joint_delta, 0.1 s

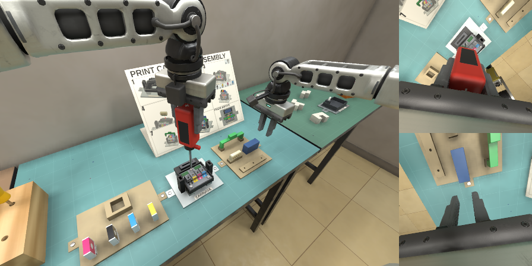R joints 93 60 -101 83 -88 82 -83, 485 -383 80, 0 0 -100, 96 27 0, 25. L joints 110 -5 -98 71 -68 87 29, 428 -95 212, 1 -1 -100, -71 -71 0, 42. Torso joints 421. Base. Camera 121 -26 453, 73 -23 -65, -30 -95 0

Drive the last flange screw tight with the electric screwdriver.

R499499500498500500499500 L494498497499497495500490 B500500500
